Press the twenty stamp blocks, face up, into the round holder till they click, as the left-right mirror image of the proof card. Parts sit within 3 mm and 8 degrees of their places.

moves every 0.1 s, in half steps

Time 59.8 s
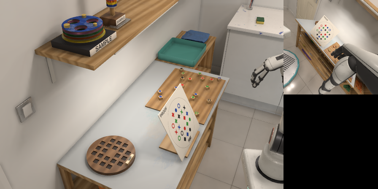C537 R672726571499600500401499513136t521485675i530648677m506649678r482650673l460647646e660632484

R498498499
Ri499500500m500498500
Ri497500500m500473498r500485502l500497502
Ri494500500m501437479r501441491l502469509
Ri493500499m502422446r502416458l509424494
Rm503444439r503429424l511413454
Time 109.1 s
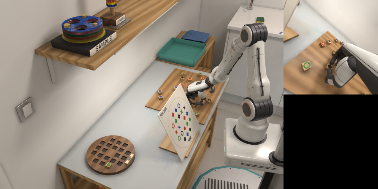C537 R580796616500600500409500542009t524543655i525585658m509562605r486557594l470555585e627643557

Rt500501498i500498498m500500498r500501498l500500498
Rm500500496r500500496l501500496
R500498500t501503499i501497499m500499495r500500496
R500492500m500500495r500500496l501501497
R501484498m500500496l500501497
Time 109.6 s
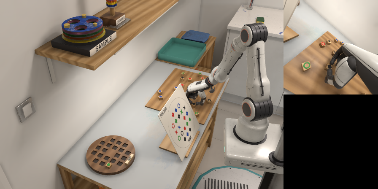C537 R580796616500600500409500542009t525543654i526584657m509561600r486557589l470556581e627643556

R501476498i500497499m500501497r499501497
R500468500r499501498l500501498
R500470500
R501476498
R499488497
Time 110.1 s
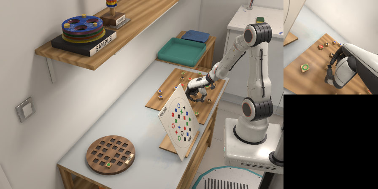C537 R580789616500600500409500542009t525543655i525584657m509562597r486558586l469557578e629640550

hold
hold
hold
R493482496500498500500
R482464491500494500500
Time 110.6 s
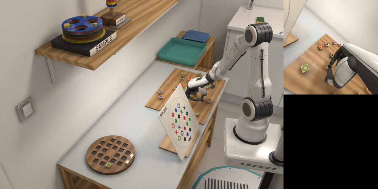C537 R579787616500600500409500541009t525543655i525584657m509562597r486558586l469557578e629640548

R465446484500488500500
R449430479498482499500
R428420475498476499500
R409420472496472500500
R395426468496468500500
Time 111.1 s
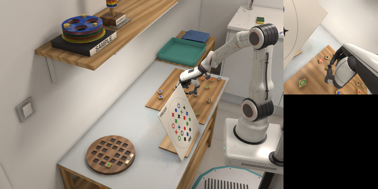C537 R563768610501600499403501523009t525543655i525584657m509562597r486558586l469557578e630637537

R389436462496466500500
R385448457496466500500
R382458450496466500500
R382470443496464500500
R385480435494464501500
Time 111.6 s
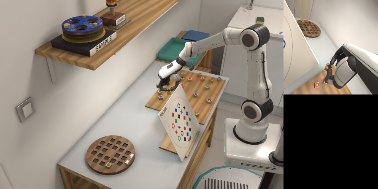C537 R531755598505600497401505491009t525543655i525584657m509562597r486558586l469557578e620639540

R386490429494464501500
R392498423497464501500
R395506416497464501500
R400514412497464501500
R408522407497464501500
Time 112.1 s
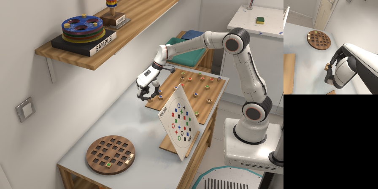C537 R502756577509600497410507457009t525543655i525584657m509562597r486558586l469557578e602646545

R414528401496466502500
R421536394497466501500
R431542393497466501500
R438546389497466501500
R446550389497468501500
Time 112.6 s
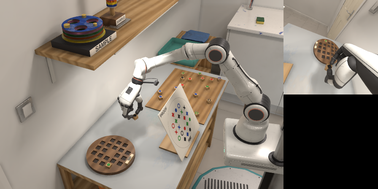C537 R481766549512599500429508430009t525543655i525584657m509562597r486558586l469557578e582658542

R455556385497470501500
R466558387497472501500
R477554399497476501500
R486550410497480501500
R495546430499484502500
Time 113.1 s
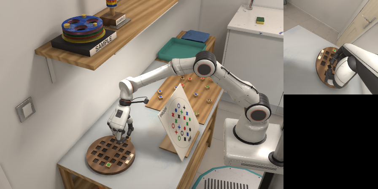C537 R473781521514599502448509415009t525543655i525584657m509562597r486558586l469557578e568669533

R499538450499490502500
R503528469497494501500
R504520486
R502508497
hold
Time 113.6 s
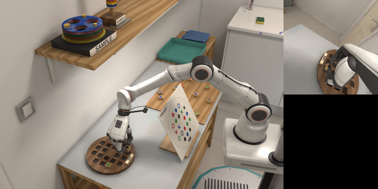C537 R473788513514599502453509412009t525543655i525584657m509562597r486558586l469557578e565673530

R502498501
hold
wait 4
R503496502
hold
hold
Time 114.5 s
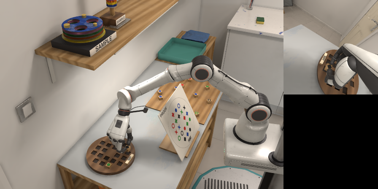C537 R473788513514599502453508412009t525543655i525584657m509562597r486558586l469557578e566673531

hold
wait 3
R502506501499502497500
R502514501496502495500
R502520501496502495500
R502518501498502496500
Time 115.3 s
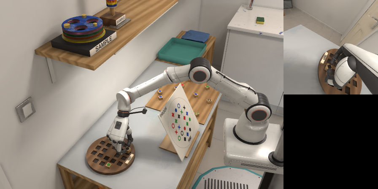C537 R473791513517599500452508413009t525543655i525584657m509562597r486558586l469557578e564675531

R501512498
R502510501
R500508500
R498508499498500503500
R504506498496500514500t499503500
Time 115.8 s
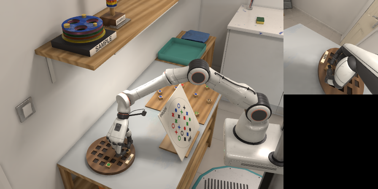C537 R472794513516599499452506413009t525542655i525583657m509562597r486558586l469557578e562678532

R511504502493500522500
R509500504495500516500
R503498502
hold
hold
hold
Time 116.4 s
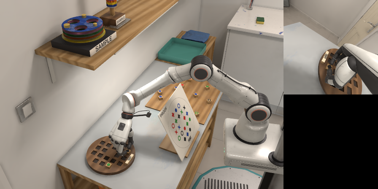C537 R473795513507600496451500413009t524543656i525583657m509562597r486558586l469557578e565674533

Rt500502499i500499499
R502496501t500499500i500499500
Ri500501500
Rt500498500i500502500
R503496499t500497500i499506500m500500501r500500501l500500501
R503492499t500493500i499511500m500500503r500500503l500499503
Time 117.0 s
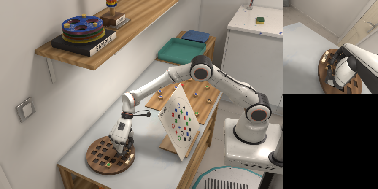C537 R473795513507600496451500413012t524541655i525586657m509562597r486558587l469557578e565673533

R502488497502500501500t499489502i498514500l501498504
R498484492502500504500t500493499m499500506r500500503l501498504
R494486480503498507500t500498499r500500503l501500502
R490492472505496508500m500500504r500500503l500500502
R490502472505498508500m500500502r500500503l500500502
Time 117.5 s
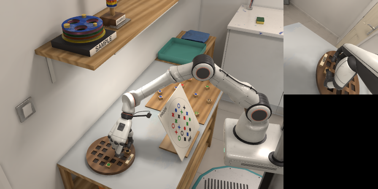C537 R471792509503600499453500412027t523533655i523600657m509562604r486558592l470556583e567671530

R494506477503498507500
R499514487l501500501
R502520497
R506524502
R509534501
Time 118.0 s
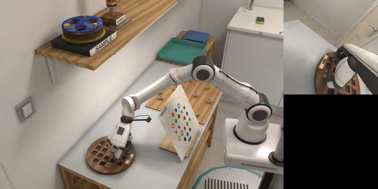C537 R470795506500600500453500412026t523534653i523600657m509562605r486558594l470555585e566672528

R509542501
R510548499t500498504
R510546499
Rt500497508
R509544497t500496509
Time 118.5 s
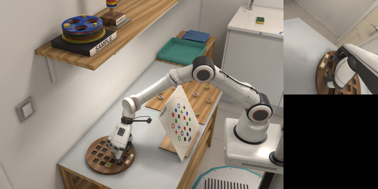C537 R470796506500600503453503412024t523535649i523600657m509562605r486558594l470555585e566672528

Rt500495510
R508544498t501495511
Rt501494511
R508540498
R504514498t501493511
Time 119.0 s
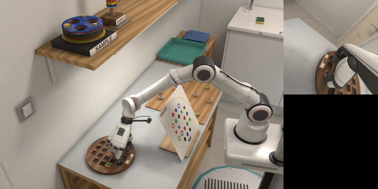C537 R470795506500600503453503412025t523535652i523600657m509562605r486558594l470555585e566672527

R501486503
R500474526493502503500t501492508
R502470556495506504500
R507468585494508501500t500500498
R508472605497510501500t500504494
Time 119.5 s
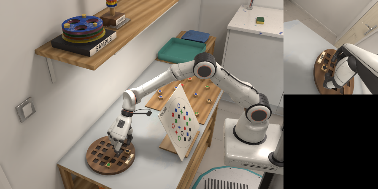C537 R470789516500600501450500413032t524528662i523600657m509562605r486558594l470555585e569669532

R510478618498512499500t499505493
R513482623500512500500t499503495
R520486627500514500500
R527486624501514498500
R533488622501512498500
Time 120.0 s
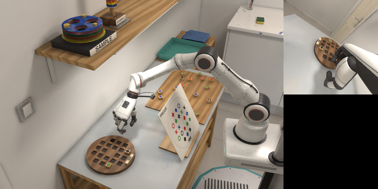C537 R474784550500600499440499420027t523533655i523600657m509562605r486558594l470555585e574668546

R539488620503512499500
R547490619503514499500
R555492614501514498500
R562496611501512498500
R565496606501512498500
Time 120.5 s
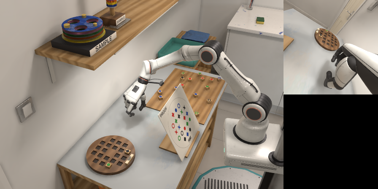C537 R488782582499600499431499428027t523533655i523600657m509562605r486558594l470555585e582666559

R573496602501512498500
R579496596501512498500
R583496592501512498500
R589498586501512498500
R597500582502512497500
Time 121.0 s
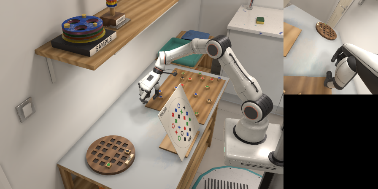C537 R510781609499600499422499437027t523533655i523600657m509562605r486558594l470555585e593664569

R599500576502512497500
R603500569501512498500
R608502565501512498500
R610502559501510498500
R612504551501510498500
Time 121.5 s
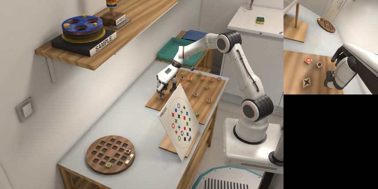C537 R538782628499600500416499446027t523533655i523600657m509562605r486558594l470555585e607661575

R616506546499512497500
R616508542500512496500
R616510537502510497500
R614512531501510498500
R604514524499510497500
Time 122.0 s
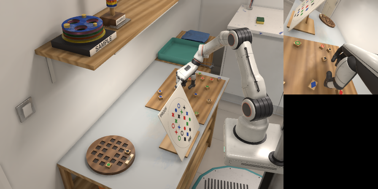C537 R570784640498600500410499456027t523533655i523600657m509562605r486558594l470555585e621659579

R585516517499508497500
R566520512499506497500
R551520506
R529518502502502497500
R513514501
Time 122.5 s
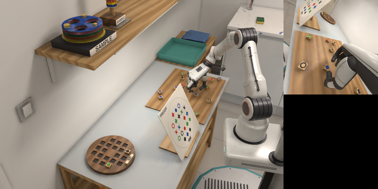C537 R587790643499600500408499461027t523533655i523600657m509562605r486558594l470555585e628660582

R503506499
hold
hold
hold
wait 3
R498500496
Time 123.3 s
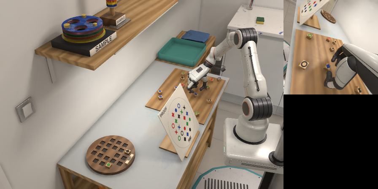C537 R588791643500600500408500461027t523533655i523600657m509562605r486558594l470555585e628660582

hold
hold
hold
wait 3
R496508495t501503500i501494500
R490516493
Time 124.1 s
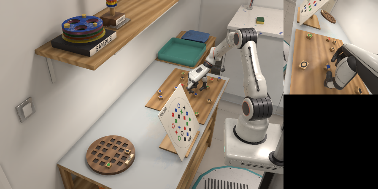C537 R587792643500600500408500461026t523533655i523599657m509562605r486558594l470555585e628660582

R487520494
R491518496t500505500i500494500
R497514498t500505500
R501506498500500500500i500494500
R501502498t501503500i501494500
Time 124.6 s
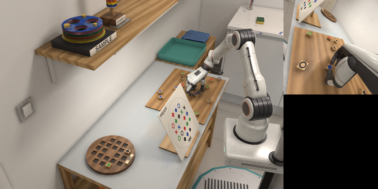C537 R585796642500600500408500461015t524540655i524590657m509562605r486558594l470555585e627663584

Rt501503500i501494500
Rt500503500i501494500
Rt500504500i501494500
Rt500499499i501494499
Rt500501499i500498498r500500499l500500499
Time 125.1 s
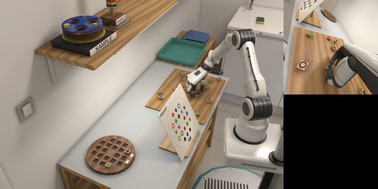C537 R585796642500600500408500461009t524542655i526583658m509562605r486558594l470555585e627663584

Ri500498498m500500496r500500497l500501497
R501498498t500505499i500497499r500500496l501500496
R499492497m500500495r500500496l501501496
R499484497m500500496r500501496l501501497
R499474497
